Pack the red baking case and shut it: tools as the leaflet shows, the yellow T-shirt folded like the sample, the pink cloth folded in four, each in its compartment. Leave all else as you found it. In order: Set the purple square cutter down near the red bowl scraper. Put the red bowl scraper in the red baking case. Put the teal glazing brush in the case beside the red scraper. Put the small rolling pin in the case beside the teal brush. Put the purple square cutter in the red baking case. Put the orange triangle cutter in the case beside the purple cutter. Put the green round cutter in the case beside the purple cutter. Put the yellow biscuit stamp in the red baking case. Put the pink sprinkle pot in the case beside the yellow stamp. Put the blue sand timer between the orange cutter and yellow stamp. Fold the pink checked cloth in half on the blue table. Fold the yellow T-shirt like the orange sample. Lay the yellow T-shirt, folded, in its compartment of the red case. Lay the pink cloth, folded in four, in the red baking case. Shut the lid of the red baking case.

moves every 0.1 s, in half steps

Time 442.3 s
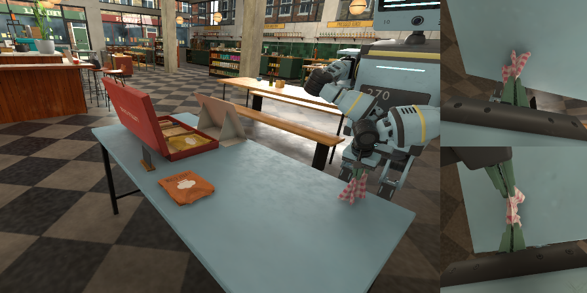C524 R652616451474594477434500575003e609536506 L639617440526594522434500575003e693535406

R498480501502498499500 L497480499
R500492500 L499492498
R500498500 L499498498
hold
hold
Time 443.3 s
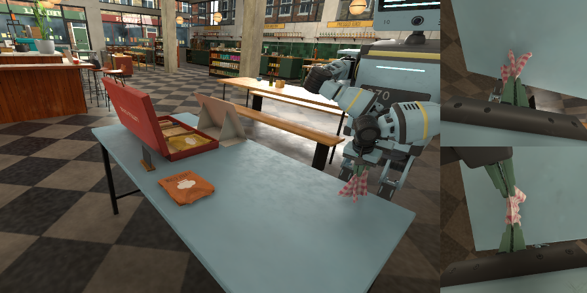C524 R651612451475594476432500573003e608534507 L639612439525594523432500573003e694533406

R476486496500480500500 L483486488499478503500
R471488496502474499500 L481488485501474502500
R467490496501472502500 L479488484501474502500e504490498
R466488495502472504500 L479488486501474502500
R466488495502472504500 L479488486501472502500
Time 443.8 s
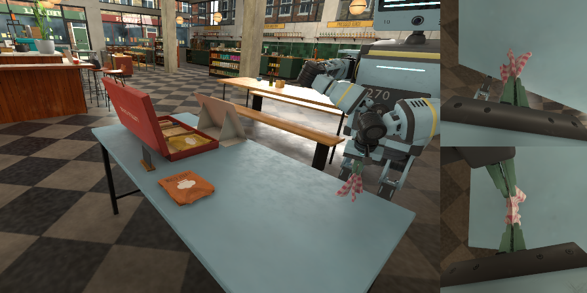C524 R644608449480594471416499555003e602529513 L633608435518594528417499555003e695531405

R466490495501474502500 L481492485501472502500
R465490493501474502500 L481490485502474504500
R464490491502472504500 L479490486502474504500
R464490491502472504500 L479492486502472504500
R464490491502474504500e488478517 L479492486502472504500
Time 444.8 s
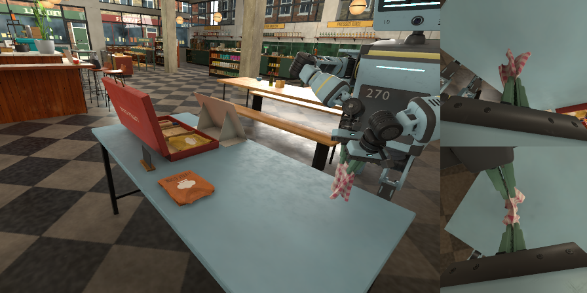C524 R624604444490593466401492507003e595521524 L622604427494594534401491507003e699530401

R460494487501474506500 L478494487501474506500
R460494487499474507500 L478494487501474506500
R462494486499474507500 L477496485499474507500
R461496484500474509500 L477496485497474508500
R460496482498474510500 L477496485497474508500e502486499
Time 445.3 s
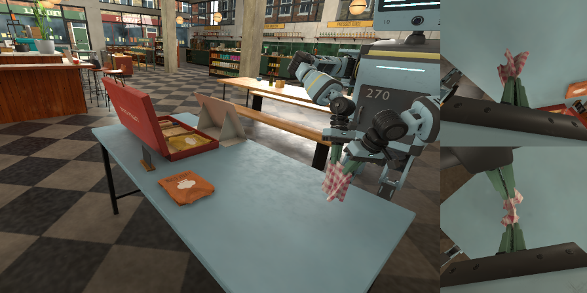C524 R613602440493593464403485482003e594520526 L616602423480593531403485482003e700529400

R460496482497474508500 L475494486497474508500
R460494482497474508500 L474494488497474508500
R460496482498474510500e498500501 L474498488498474510500
R459496480496474511500e499502498 L475496486496474511500
R461496479495474512500 L474496484496474509500
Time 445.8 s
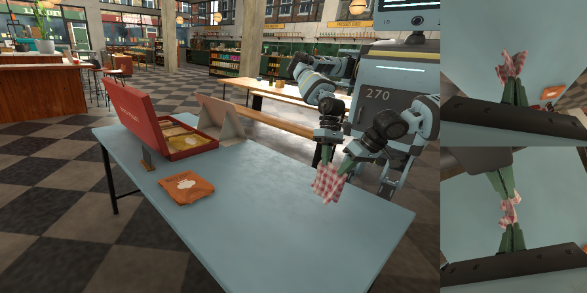C524 R602601435495591460412477459003e593521527 L609601419466591521412477459003e700526400

R459496480494474510500 L473494487494474510500
R458498479494474510500 L473498487494474510500
R460498478494476510500 L473498487494476510500
R470498481496482509500 L479498488495480507500
R480500488496486506500 L485498492496486504500
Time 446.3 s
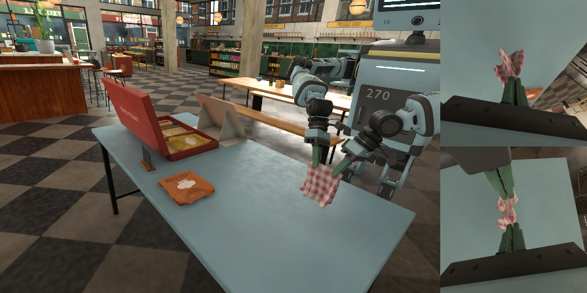C524 R592601430497589454425468443003e593526527 L602600416455589509425468443003e697523402

R490500494 L491500496497494504500
hold
hold
hold
hold
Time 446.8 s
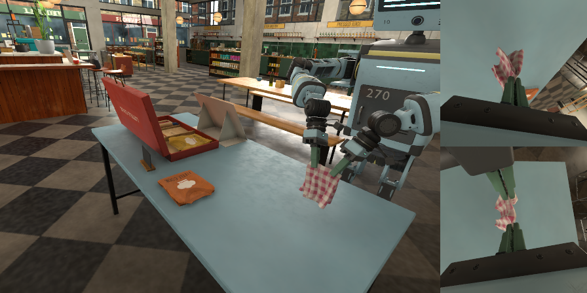C524 R590601429497588453428466440003e594527527 L601600415453588505428465440003e697522403

hold
hold
hold
hold
hold
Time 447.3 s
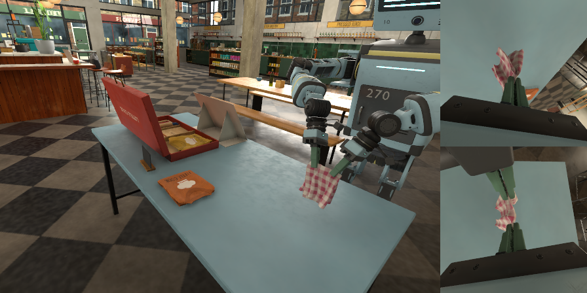C524 R590601429497588453428466440003e594527527 L601600415453588506428465440003e697522403

hold
hold
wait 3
B500498500
B500497500
B500496500
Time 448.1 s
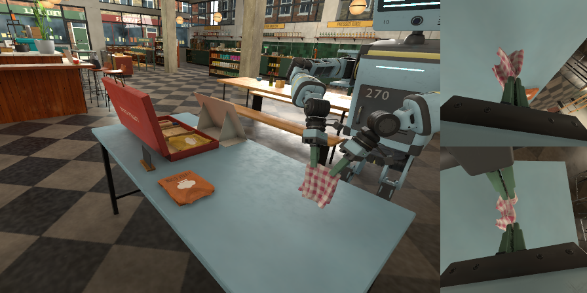C524 R590601430497588453428466440003e593527527 L600600416453588506428465440003e696522403

B501494500
B501492500
R498500501 B500491500
B500490500
B501489500
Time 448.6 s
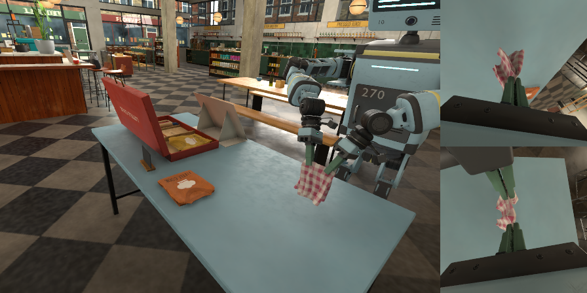C524 R586601433497588453428466440003e590527531 L597600420453588506428465440003e693522406

B501487500
B501485500
B501484500
B501483500
B501482500
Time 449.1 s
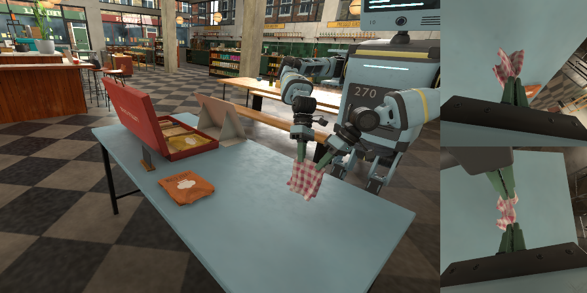C524 R580601439497588453428466440003e584527537 L591600426453588506428465440003e688522412

B501481500
B501479500
B501478500
B501477500
B502476500
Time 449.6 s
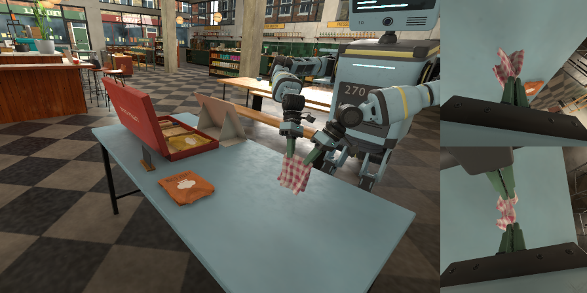C524 R572601448497588453428466440003e577527545 L583600435453588506428465440003e680522421

B502474500
L500500500 B501473500
B501472500
B502472500
B502471500
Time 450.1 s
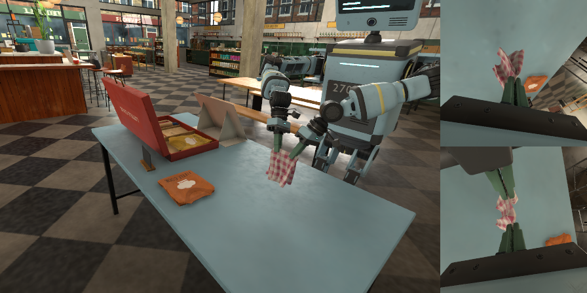C524 R562600459497588453428465440003e566527556 L572600446453588505428465440003e670522432

B502469499
B502468499
B502468500
B502467500
B502465500
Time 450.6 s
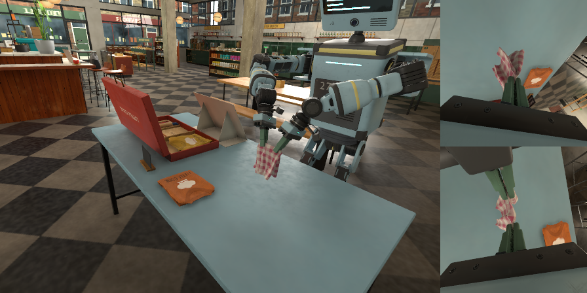C524 R549601473497588453428466440003e554527569 L560600459453588506428465440003e657522445

B502465500
B502464500
B502464500
B502463500
B502462500
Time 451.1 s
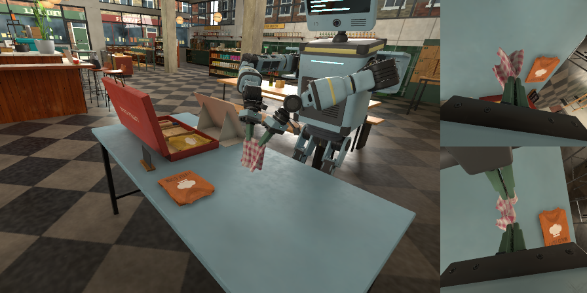C524 R536601487497588453428466440003e541527584 L546600474453588506428465440003e644522459

B502461500
B502461500
B502461500
B503461500
B503461500
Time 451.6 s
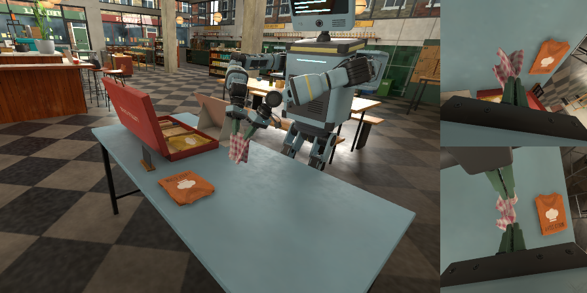C524 R521601503497588453428465440003e526527600 L531600489453588506428465440003e629522475

B502460500
B502459500
B502459500
B502459499
B503460499
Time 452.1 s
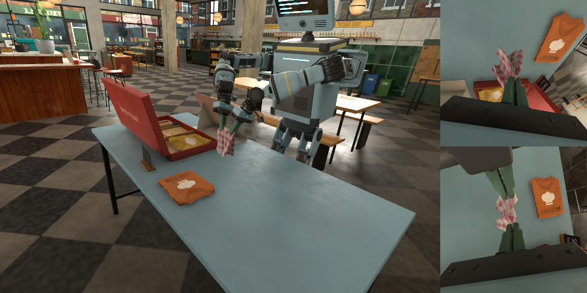C524 R505601520497588453428466440003e511527616 L516600506453588506428465440003e614522491

B503460500
B502459500
B502459500
B502459500
B503459500
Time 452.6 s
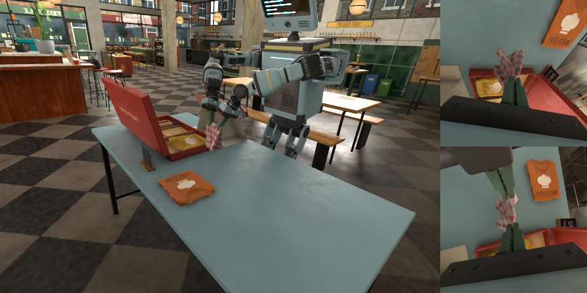C524 R490601537497588453428466440003e495527633 L501600523453588506428465440003e598522508

B503460500
B502460500
B502461500
B502461500
B502461500
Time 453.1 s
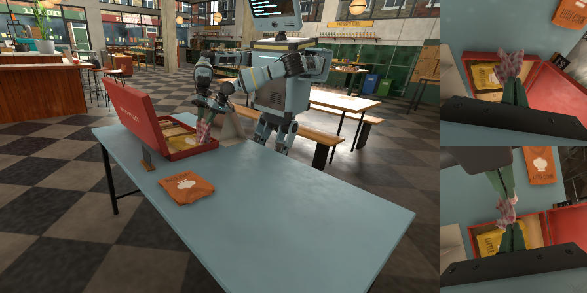C524 R476600551497588453428465440003e480527649 L487600537453588506428465440003e583522524

B502461500
B503462500
B503463500
B502463500
B502464500
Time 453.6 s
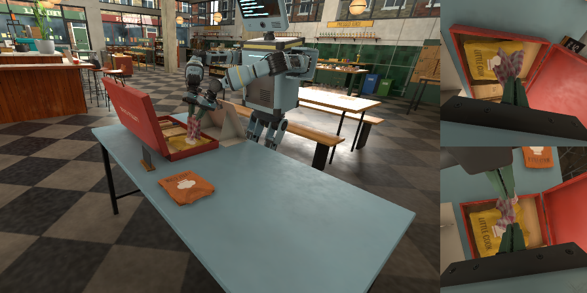C524 R461601568497588453428466440003e466527664 L471600554453588506428465440003e569522539

B502465500
B502465499
B502466500
B502467500
B502468500
